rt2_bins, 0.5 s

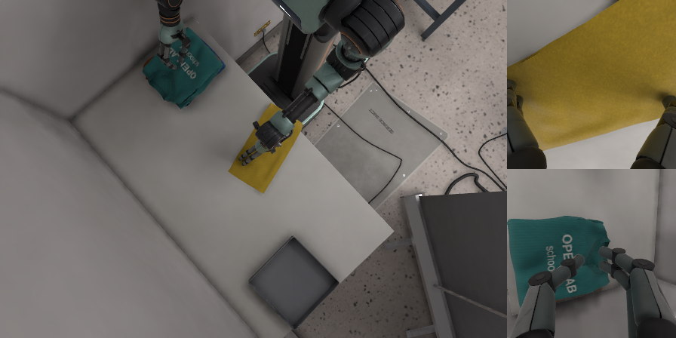R 349 -179 186, 36 29 -89, 93 0 37, 20, tips 0 -19 146, 12 18 146, -12 18 147. L 302 217 -2, 1 0 -100, -98 21 -1, 126, tips 0 103 126, 12 -102 129, -12 -101 130. Base. Camera 488 342 1322, -7 -7 -99, -74 68 0

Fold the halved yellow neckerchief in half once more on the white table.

0 128 128 128 128 128 128 213 128 128 128 128 128 128 128 128 128 125 130 128 128 128 93 0 128 129 127 128 127 128 128 127 127 128 128 128
